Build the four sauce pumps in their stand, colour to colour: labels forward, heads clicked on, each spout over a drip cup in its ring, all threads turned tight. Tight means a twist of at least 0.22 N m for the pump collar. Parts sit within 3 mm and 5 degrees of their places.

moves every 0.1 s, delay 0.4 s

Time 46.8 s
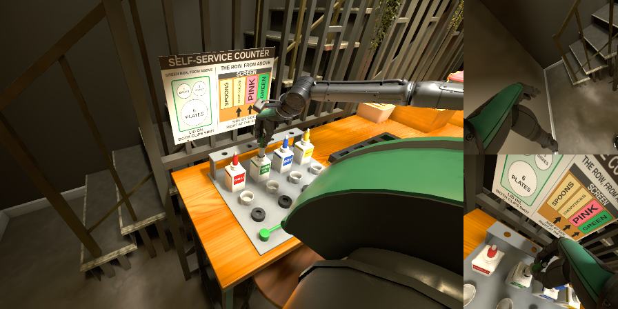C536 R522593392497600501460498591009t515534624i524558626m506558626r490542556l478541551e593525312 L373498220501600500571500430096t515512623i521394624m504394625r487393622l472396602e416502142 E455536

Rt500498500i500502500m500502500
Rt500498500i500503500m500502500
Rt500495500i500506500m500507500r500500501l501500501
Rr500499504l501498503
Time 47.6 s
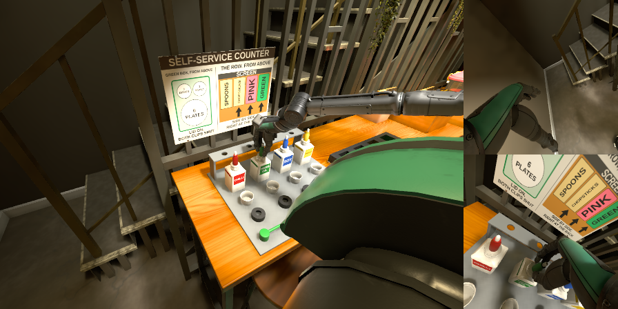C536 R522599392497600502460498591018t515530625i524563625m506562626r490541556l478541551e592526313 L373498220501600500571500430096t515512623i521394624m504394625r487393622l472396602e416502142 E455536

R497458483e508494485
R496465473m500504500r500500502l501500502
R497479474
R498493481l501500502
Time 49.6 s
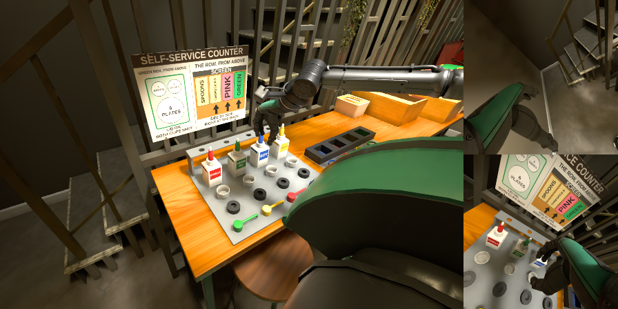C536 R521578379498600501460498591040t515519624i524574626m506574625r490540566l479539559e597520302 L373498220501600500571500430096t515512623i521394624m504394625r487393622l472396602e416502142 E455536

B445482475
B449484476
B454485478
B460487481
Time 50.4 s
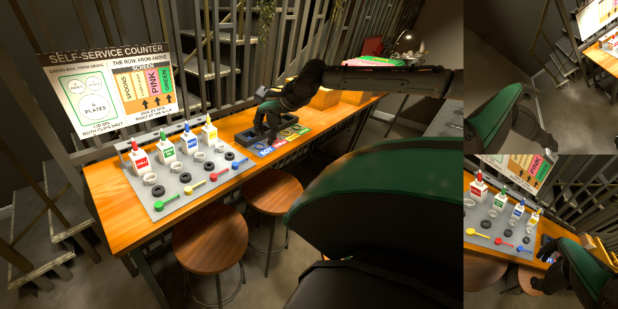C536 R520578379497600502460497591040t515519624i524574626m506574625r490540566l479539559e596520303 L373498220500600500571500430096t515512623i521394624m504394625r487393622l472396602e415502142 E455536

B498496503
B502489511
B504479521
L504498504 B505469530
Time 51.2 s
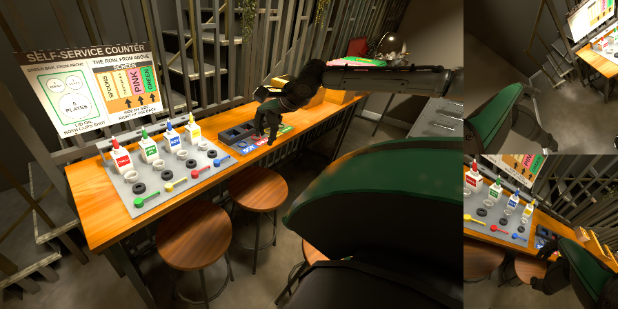C536 R521577380498600502459497591040t515519624i524574626m506574625r490540566l479539560e599520307 L373499219501600500571499430096t515512623i521394624m504394625r487393622l472396602e421502144 E455536

B510447552
B510447552
B509450549
B509454545
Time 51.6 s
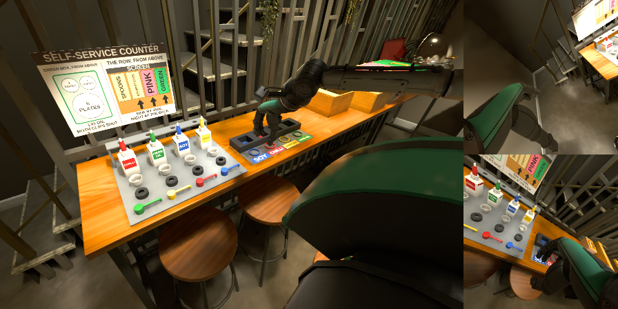C536 R520578379497600502460497591040t515519624i524574626m506574625r490540566l479539559e597520307 L373498219500600500571500430096t515512623i521394624m504394625r487393622l472396602e419502143 E455536

B507460539
B505468532
B504477523
B503486514
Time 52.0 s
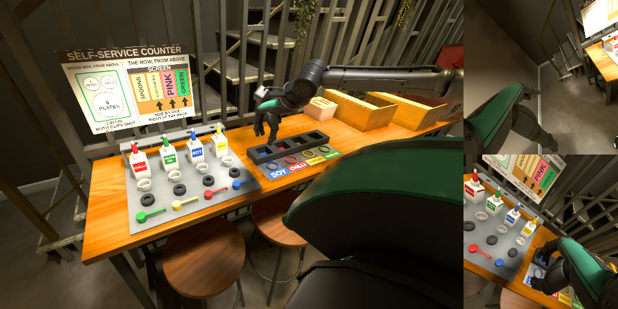C536 R520578379497600501459498591040t515519624i524574626m506574625r490540566l479539560e597520302 L373498219500600500571500430096t515512623i521394624m504394625r487393622l472396602e416502142 E455536

hold
hold
hold
hold
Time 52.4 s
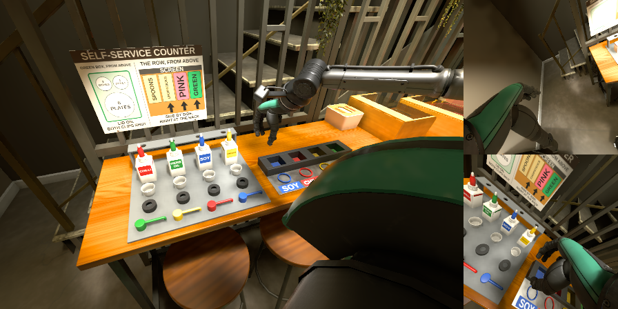C536 R520578379497600501460498591040t515519624i524574626m506574625r490540566l479539560e596520301 L373498220500600500571500430096t515512623i521394624m504394625r487393622l472396602e415502141 E455536

hold
hold
hold
hold
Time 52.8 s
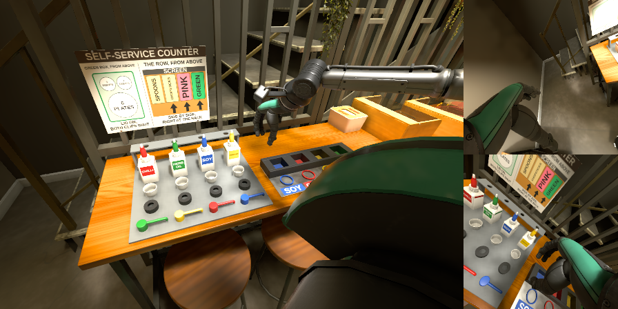C536 R521577379498600502459498591040t515519624i524574626m506574625r490540566l479539560e598520303 L373498219501600500571500430096t515512623i521394624m504394625r487393622l472396602e417502142 E455536

hold
hold
R498497501500503500500t500496500i500504500m500503500
R496496504500506500500t500493500i500507500m500506500
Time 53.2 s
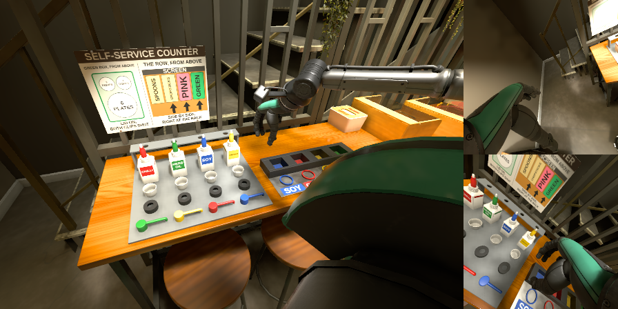C536 R520578379497600501460498591040t515519624i524574626m506574625r490540566l479539560e597520302 L373498219500600500571500430096t515512623i521394624m504394625r487393622l472396602e416502141 E455536

R492499508500509500500t500494500
R488504510500511500500
R484509513500515500500
R481513514500517499500
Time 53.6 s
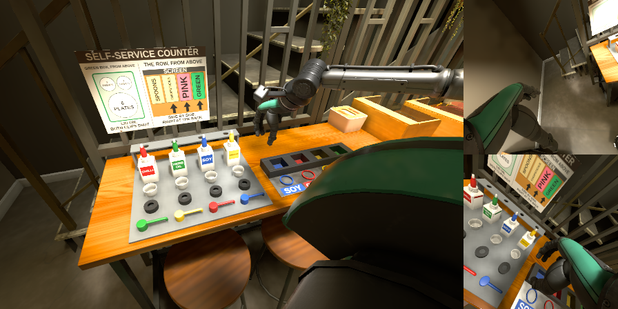C536 R520577380497600502462498593043t515517624i524576626m506576625r490540566l479539560e597521304 L373498219501600500571500430096t515512623i521394624m504394625r487393622l472396602e416502142 E455536

R481515515500518499500
R482516514500519500500
R485519513500519500500
R487521511501519500500
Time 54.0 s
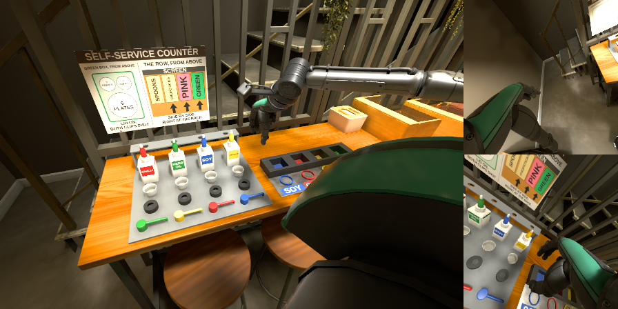C536 R515579383498600501477498597052t515513624i524581626m506580625r490540566l479539560e593524311 L373498219500600500571500430096t515512623i521394624m504394625r487393622l472396602e416502142 E455536

R489523509500519499500
R490525507500519499500
R492526506500518500500
R494527505500518500500
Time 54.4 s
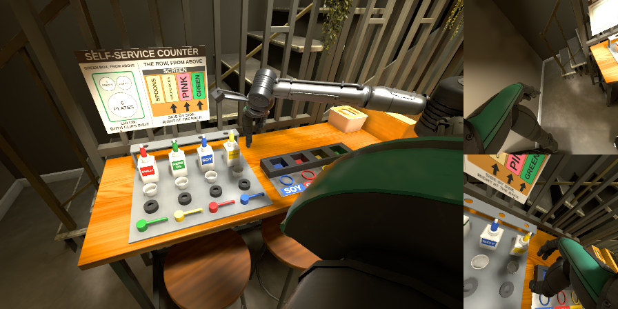C536 R507587390499600501508499600052t515513624i524581626m506580625r490540566l479539560e581537326 L373498219500600500571500430096t515512623i521394624m504394625r487393622l472396602e416502142 E455536

R495527503500519500500
R496527502500519500500
R498526502500518499500
R499524501500516499500
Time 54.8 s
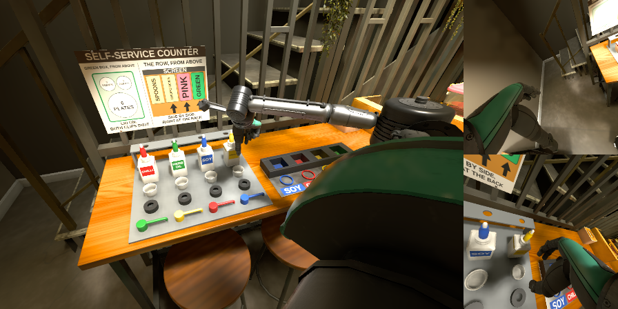C536 R504596393499600501532499595053t515513624i524581626m506580625r490540566l479539560e574545332 L373498219500600500571500430096t515512623i521394624m504394625r487393622l472396602e416502142 E455536

R499520500500511500500
R500515500500506500500
R500508500
hold
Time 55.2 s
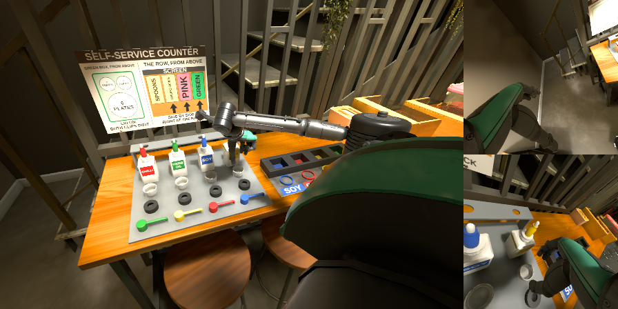C536 R502608394500600501557500582053t515513624i524581626m506580625r490540566l479539560e565554335 L373498219500600500571500430096t515512623i521394624m504394625r487393622l472396602e416502142 E455536

R500500500
hold
R500501500
R500506500
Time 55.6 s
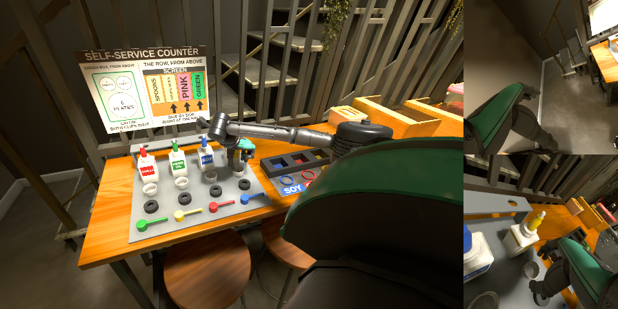C536 R502615394500600500566500575053t515513624i524581626m506580625r490540566l479539560e561558336 L373498219501600500571500430096t515512623i521394624m504394625r487393622l472396602e416502142 E455536

R501511501500500501500
R501514501
R501513500t500505500i500497500m500497500e500500500
R500511500t500507500i500495500m500495500
R500508500i500495500m500495500
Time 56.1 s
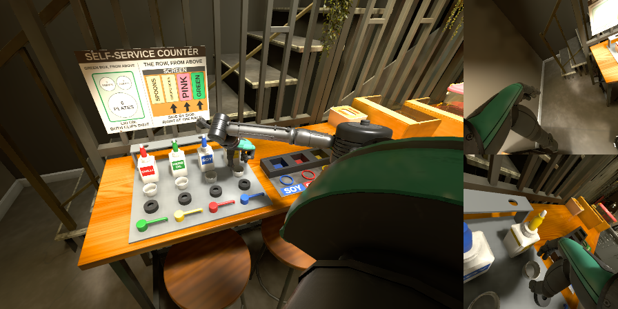C536 R502616394500600500566500575053t515513624i524581626m506580625r490540566l479539560e561558336 L373498219501600500571500430096t515512623i521394624m504394625r487393622l472396602e416502142 E455536

R500505500t500505500i500495500m500495500
Rt500504500i500494500m500495500
R500500500t500504500i500494500m500495500
Rt500499500i500497500m500501500
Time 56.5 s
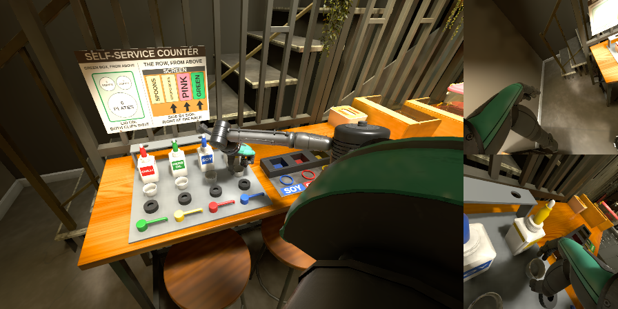C536 R502621395499600500566500575046t515517624i524578626m506578625r490540566l479539560e561559336 L373498219501600500571500430096t515512623i521394624m504394625r487393622l472396602e416502142 E455536

Rt500504499m500499499
Rt501509498i499497499m500497499r500500497l500500498
R500499500m500496499
R500495500r500500497l501500497
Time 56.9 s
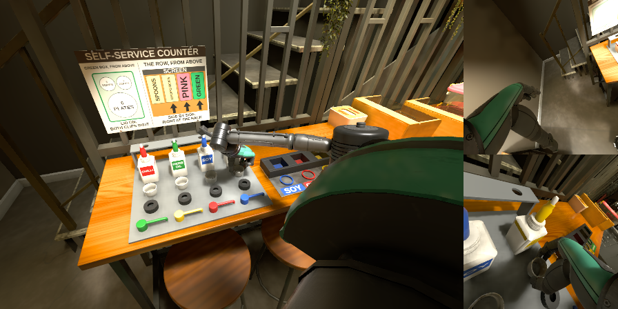C536 R502623395499600500566500575037t515520625i524572626m506573625r490540566l479539560e560559336 L373498219501600500571500430096t515512623i521394624m504394625r487393622l472396602e416502142 E455536

R502489500i499495499m500495499r500500497
R510481500500502500500t500508499r500500497l501500498
R520474499500504500500r500500497l500500498
R535475498500505500500t500509499r500500497l500500498
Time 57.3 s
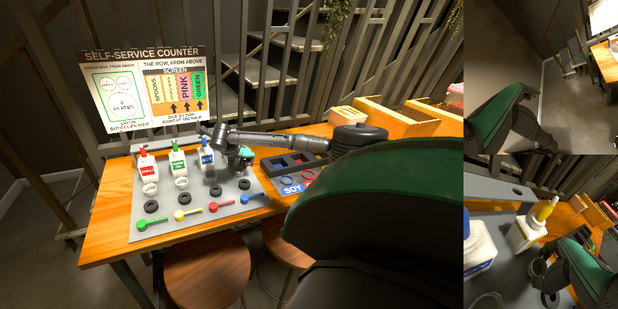C536 R502623395499600500566500575036t515522624i524572626m506573625r490540564l479539558e560559336 L373498219501600500571500430096t515512623i521394624m504394625r487393622l472396602e416502142 E455536

R548482497499505500500l500500498
R555489497499506500500t501510498r500501497l500501498
R557494498500506500500l500501498
R556498499500506500500
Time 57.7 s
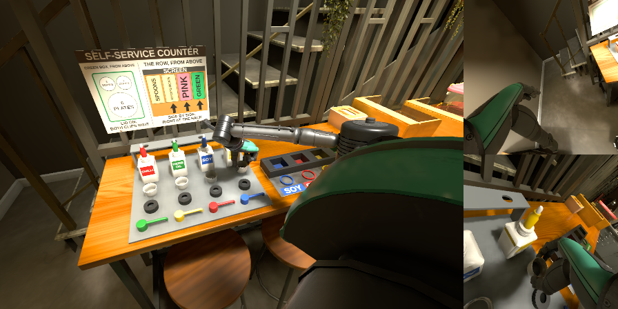C536 R506615394499600501568500573036t515521624i524572625m506572625r490540561l479540555e564555335 L373498219501600500571500430096t515512623i521394624m504394625r487393622l472396602e417502142 E455536

R556500499500506500500i500495499r500501499l500501499
R556500501499506500500t501511498m500495499l500501499
R556500503499506500500i500494499r499501499
R556500506500506500500i499494499m500494498r499501499
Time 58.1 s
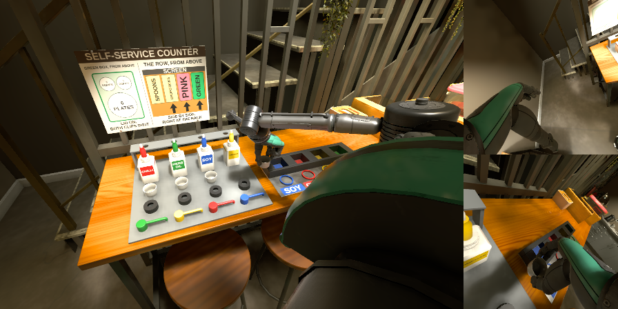C536 R528610394499600500574500567035t515522624i524572625m506572625r490541557l479540552e578542328 L373498219501600500571500430096t515512623i521394624m504394625r487393622l472396602e416502142 E455536

R556501507500506500500r499502499
R556501509500506500500e507490489
R555500512500506499500
R555500514500506499500
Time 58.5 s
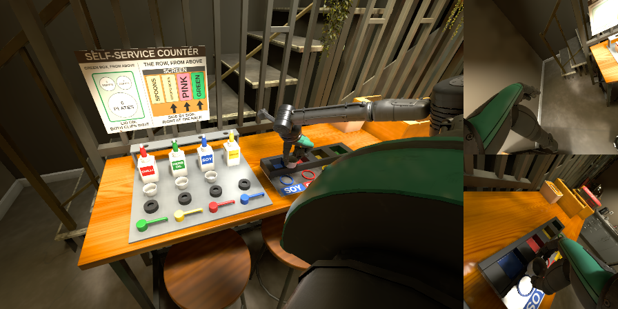C536 R552611394499600500580501560035t515522624i524572625m506572625r490542556l478541551e587529320 L373498219501600500571500430096t515512623i521394624m504394625r487393622l472396602e416502142 E455536

R554500515500506500500
R554502516500506500500
R553503516500505499500
R550507516501505499500
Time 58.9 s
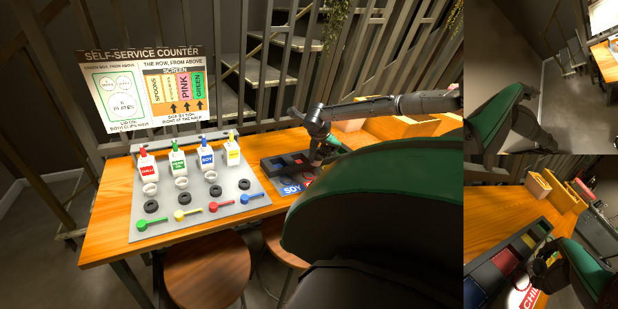C536 R576611398498600500585501553035t515522624i524571625m506572625r490543556l478542551e590524316 L373498219501600500571500430096t515512623i521394624m504394625r487393622l472396602e416502142 E455536

R545510514501505499500
R532513510500504499500
R517513506
R506509502
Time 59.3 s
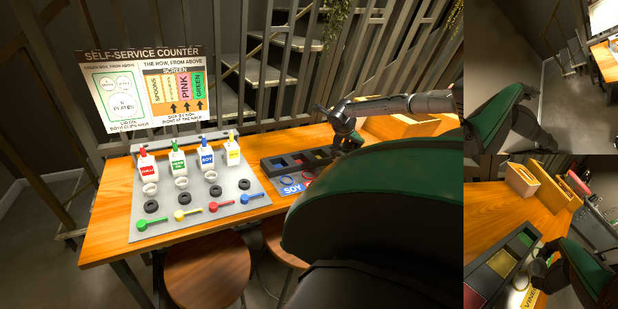C536 R600612405498600500589502546035t515522624i524571625m506572625r489543556l478542551e589526317 L373498219501600500571500430096t515512623i521394624m504394625r487393622l472396602e416502142 E455536

hold
hold
hold
R499507500500501500500
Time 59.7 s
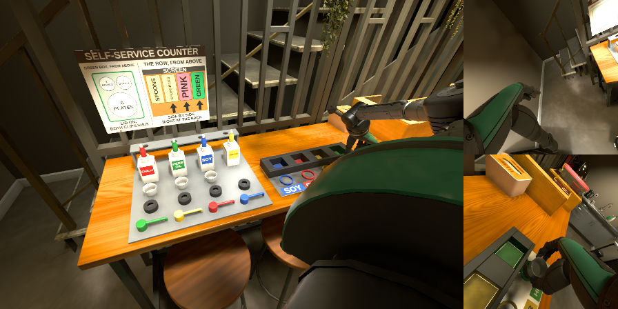C536 R614617410499600500591501541035t515522624i524571625m506572625r489543556l478542551e586533321 L373498219500600500571500430096t515512623i521394624m504394625r487393622l472396602e416502142 E455536

R498514500
R498514500
R500510500
R500506500
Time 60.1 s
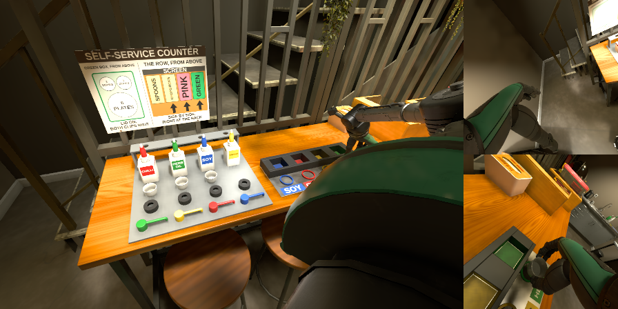C536 R615618410499600500591501541035t515522624i524571625m506572625r489543556l478542551e586534322 L373498219501600500571500430096t515512623i521394624m504394625r487393622l472396602e416502142 E455536

hold
hold
hold
Rt500509498i500496499m500496499
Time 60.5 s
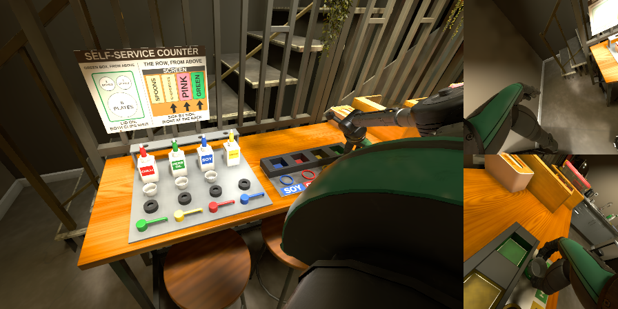C536 R614623410499600500592501540035t515522624i524571625m506572625r489543556l478542551e585537323 L373498219501600500571500430096t515512623i521394624m504394625r487393622l472396602e416502142 E455536

Rt500503500i500499500m500499500
Rt500499500i500501500m500501500
Rt500499500i500501500m500501500
Rt500498500i500502500m500502500
Rt500498500i500503500m500502500
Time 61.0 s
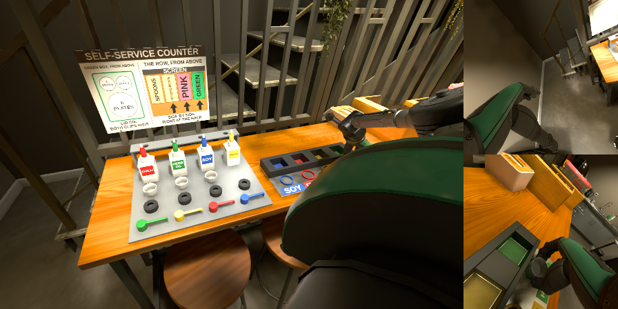C536 R614624410499600500592501540037t515520624i524572625m506573625r489543556l478542551e585537323 L373498219501600500571500430096t515512623i521394624m504394625r487393622l472396602e416502142 E455536

Rt500495500i500506500m500505500r500499501l500499501
Rt500496500r500499502l500500503
Rr500498506l500499503
Rr500499504l501498506
R500499500r500499507
R500494500l500500503
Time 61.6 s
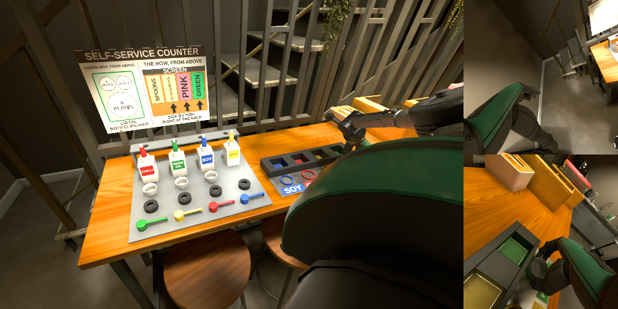C536 R614624410499600500592501540043t515517624i524576625m507576625r490543556l478541551e585537323 L373498219501600500571500430096t515512623i521394624m504394625r487393622l472396602e416502142 E455536

R500489500r500499503l501500502
R500487499r500500502
R499488499l501500501
R500492500l500500501
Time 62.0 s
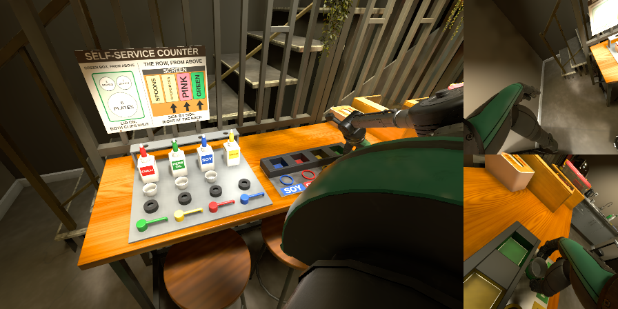C536 R614624410499600500592501540049t515515624i524579625m507579625r490541562l478539557e585537323 L373498219501600500571500430096t515512623i521394624m504394625r487393622l472396602e416502142 E455536

hold
hold
hold
hold
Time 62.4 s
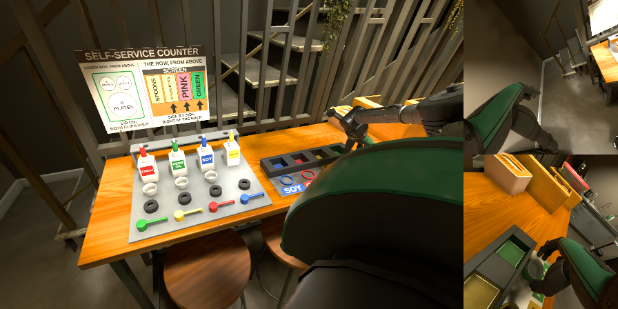C536 R614618410499600500592501540049t515515624i524579625m507579625r490540566l479539559e586534322 L373498219501600500571500430096t515512623i521394624m504394625r487393622l472396602e416502142 E455536

hold
Re503505499
hold
Re503506497 Le500499500
hold
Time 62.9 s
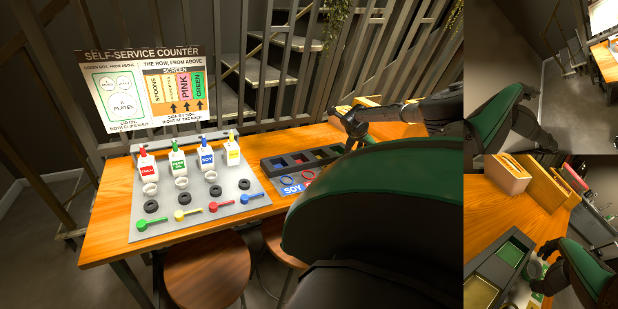C536 R614618410499600500592501540049t515515624i524579625m507579625r490541566l478539560e586534322 L373498219501600500571500430096t515512623i521394624m504394625r487393622l472396602e416502142 E455536

Re502506498 Le500500500
hold
Re502507498 Le500500500
hold
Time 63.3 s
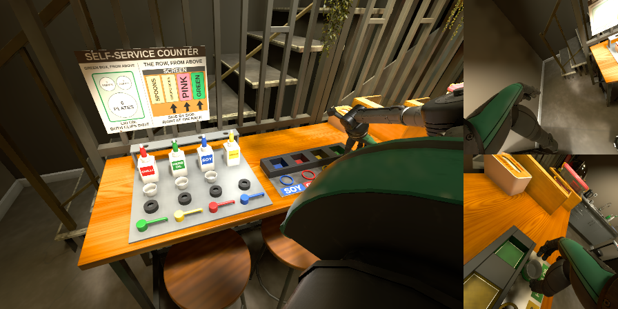C536 R614618410499600500592501540049t515515624i524579625m507579625r490541566l478539560e587536321 L373498219501600500571500430096t515512623i521394624m504394625r487393622l472396602e416502142 E455536

Re502507498 Le500500500
hold
Re501508498
Re501508498
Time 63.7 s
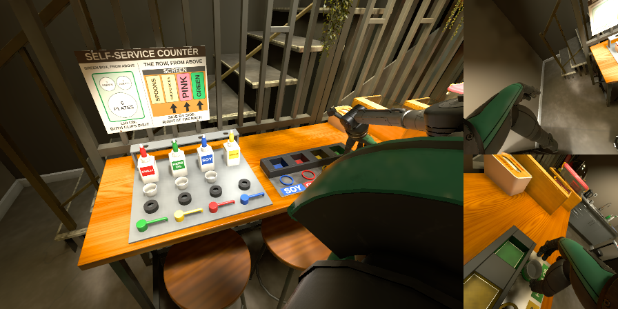C536 R614618410499600500592501540049t515515624i524579625m507579625r490541566l478539560e588538320 L373498219501600500571500430096t515512623i521394624m504394625r487393622l472396602e416502142 E455536

Re502509498
Re503515495
Re503515495
hold
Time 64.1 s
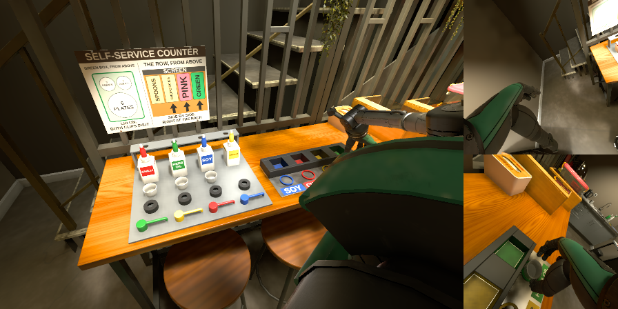C536 R614618410499600500592501540049t515515624i524579625m507579625r490541566l478539560e588540319 L373498219500600500571500430096t515512623i521394624m504394625r487393622l472396602e416502142 E455536

R499500500e501506498
hold
hold
hold
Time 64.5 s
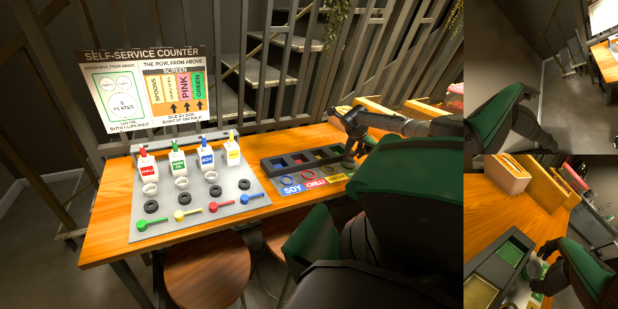C536 R614618410499600500592501540049t515515624i524579625m507579625r490541566l478539560e590544318 L373498219501600500571500430096t515512623i521394624m504394625r487393622l472396602e416502142 E455536

R493496498
R483491497t500498500i499502500m500502500
R468490494500499500500
R455491492500498500500
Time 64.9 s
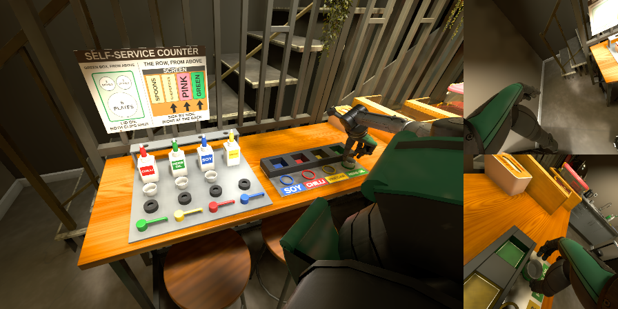C536 R614618410499600500592501540049t515515624i524579625m507579625r490541566l478539560e590546317 L373498219501600500571500430096t515512623i521394624m504394625r487393622l472396602e417502142 E455536

R448493491500498500500
R445495491500498501500e499502501
R443496491499498501500
R443497492500498501500
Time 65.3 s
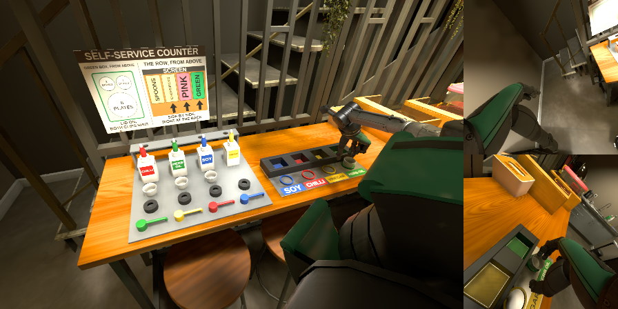C536 R604615408499600500591500541052t515513624i523580625m507580625r490541566l478539560e592546315 L373498219500600500571500430096t515512623i521394624m504394625r487393622l472396602e416502142 E455536

R444498491500498500500
R444498490499498500500
R443498490499498501500
R444497491500498501500
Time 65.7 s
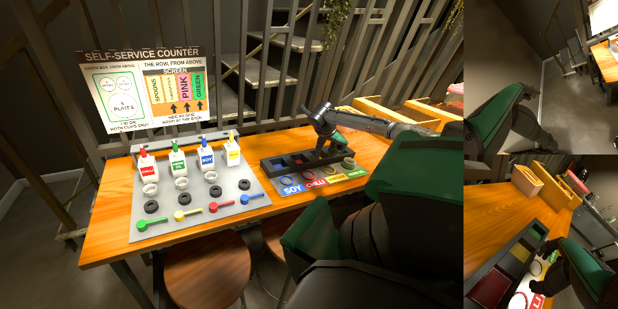C536 R578613404499600501590500544052t515513624i523581625m507580625r490541566l478539560e591546316 L373498219500600500571500430096t515512623i521394624m504394625r487393622l472396602e416502142 E455536

R444497491500498500500
R444498491499498500500
R444498491499498501500
R444497491500498501500
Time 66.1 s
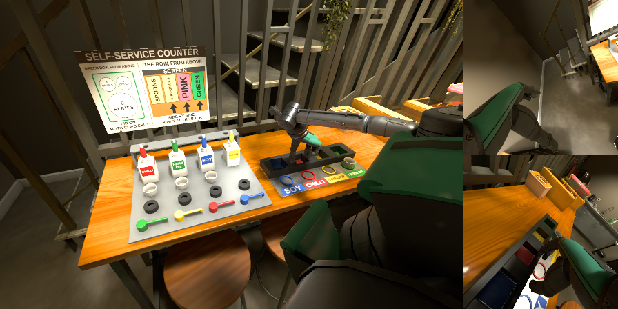C536 R556612400499600501589501546052t515513624i523581625m507580625r490541566l478539560e587543321 L373498219500600500571500430096t515512623i521394624m504394625r487393622l472396602e416502142 E455536

R444497491500497500500
R444498491
R445499490500498501500
R445499491500498501500
